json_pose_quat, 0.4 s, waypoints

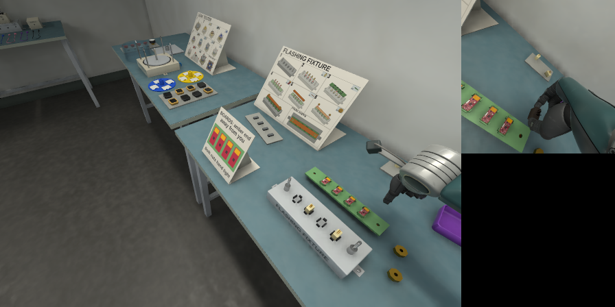R 594 -218 117, -1 -1 -100, 90 -43 -1, 10, tips 15 30 124, 15 64 126, 7 45 63, -11 42 56, -22 42 51. Base. Camera 126 32 596, 63 31 -71, 44 -90 0
{"arm": {"position": [0.594, -0.218, 0.117], "rotation": [0.000, -0.846, -0.533, 0.005], "gripper": 0.010, "thumb": [0.015, 0.030, 0.124], "index": [0.015, 0.064, 0.126], "middle": [0.007, 0.045, 0.063], "ring": [-0.011, 0.042, 0.056], "little": [-0.022, 0.042, 0.051]}, "base": [0.000, 0.000, 0.000]}

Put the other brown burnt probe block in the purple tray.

{"arm": {"position": [0.638, -0.368, 0.096], "rotation": [0.000, -0.831, -0.556, 0.003], "gripper": 0.000, "thumb": [0.016, 0.040, 0.121], "index": [0.017, 0.053, 0.123], "ring": [-0.010, 0.042, 0.056]}}
